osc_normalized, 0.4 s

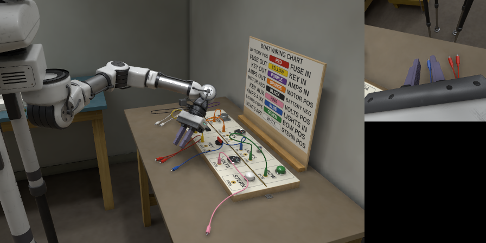R 651 72 108, -64 -35 -68, -48 88 -1, 23. Base. Camera 351 -925 700, 27 86 -43, 95 -30 -1

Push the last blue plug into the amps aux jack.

[-0.012, 0.002, -0.274, -0.007, 0.010, 0.006, 0.59, 0.000, 0.000, 0.000]
